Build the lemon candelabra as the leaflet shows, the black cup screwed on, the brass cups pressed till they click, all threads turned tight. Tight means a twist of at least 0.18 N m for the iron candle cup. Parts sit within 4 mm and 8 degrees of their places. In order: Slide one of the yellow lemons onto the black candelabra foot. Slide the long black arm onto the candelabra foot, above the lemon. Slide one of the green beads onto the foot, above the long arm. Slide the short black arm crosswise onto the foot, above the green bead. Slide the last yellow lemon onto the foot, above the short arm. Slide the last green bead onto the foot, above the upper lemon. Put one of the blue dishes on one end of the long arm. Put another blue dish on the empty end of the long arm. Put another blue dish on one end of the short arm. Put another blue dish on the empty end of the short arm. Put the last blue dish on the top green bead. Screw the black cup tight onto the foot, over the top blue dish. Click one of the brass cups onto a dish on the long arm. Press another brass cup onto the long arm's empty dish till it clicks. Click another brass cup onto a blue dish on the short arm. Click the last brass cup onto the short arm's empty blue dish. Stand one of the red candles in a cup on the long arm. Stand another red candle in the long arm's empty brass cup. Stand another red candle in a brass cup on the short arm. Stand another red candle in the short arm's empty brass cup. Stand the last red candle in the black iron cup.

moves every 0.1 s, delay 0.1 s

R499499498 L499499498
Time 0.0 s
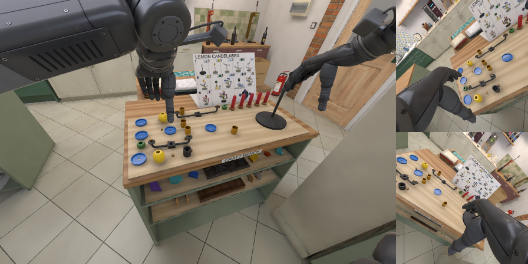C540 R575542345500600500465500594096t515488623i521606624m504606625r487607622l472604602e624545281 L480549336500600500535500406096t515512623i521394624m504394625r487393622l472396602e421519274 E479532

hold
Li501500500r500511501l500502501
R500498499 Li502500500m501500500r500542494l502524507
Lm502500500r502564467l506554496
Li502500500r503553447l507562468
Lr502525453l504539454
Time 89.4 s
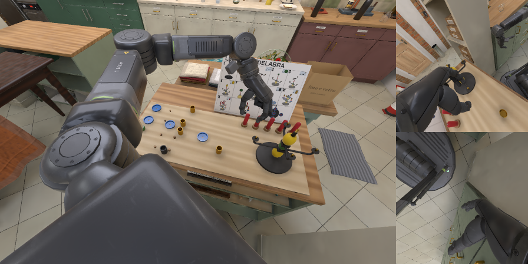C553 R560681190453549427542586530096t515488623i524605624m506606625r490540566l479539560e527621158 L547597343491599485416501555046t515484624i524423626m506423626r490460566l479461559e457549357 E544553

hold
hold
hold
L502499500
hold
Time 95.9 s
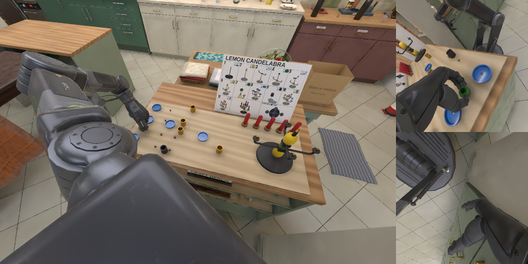C553 R561681190453549427542586530096t515488623i524605624m506606625r490540566l479539560e528621158 L425648372500600500429499570024t515472624i524432625m507433624r490460558l479460553e404553332 E544553

L524470494t503483495m499508497l500499499
L538468492t503482495i498510498r499499499l500499499
L549471489
L556476488t502482494i498511497r500499499l500499499
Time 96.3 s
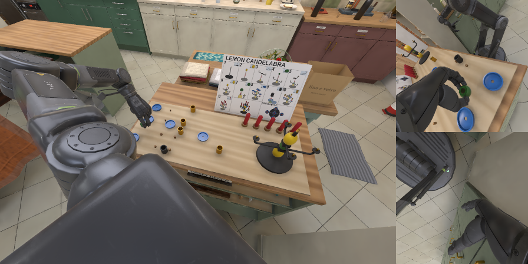C553 R561681190453549427542586530096t515488623i524605624m506606625r490540566l479539560e528621158 L436637370500600501429499570024t515472624i524432626m506434624r490459557l478459551e400549328 E544553

L557481487t502481494r500498499
L558483488
L558483487
L558482487
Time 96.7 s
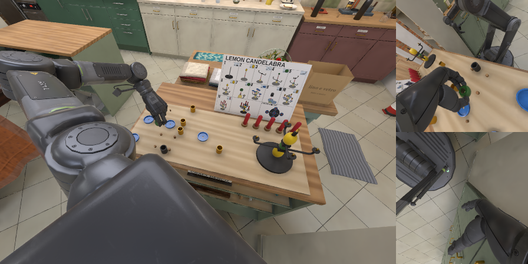C553 R561681190453549427542586530096t515488623i524605624m506606625r490540566l479539560e528621158 L458630364499600501429499570023t515472624i524432625m506434624r490457556l478458551e402550330 E544553

L558482486
L558483487
L558483487
Re499499500 L558483487e524502521
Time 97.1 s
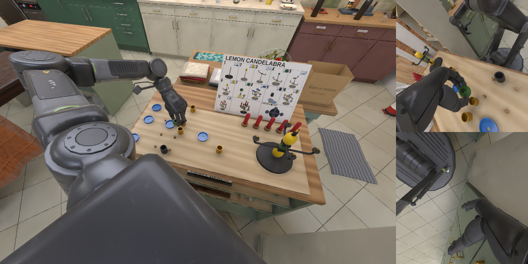C553 R561681190453549427542586530096t515488623i524605624m506606625r490540566l479539560e528621158 L480623359499600500429499570023t515472624i524432625m506434624r490457556l478458551e409553337 E544553

L558483487
L559482488
L559484486
L558483486
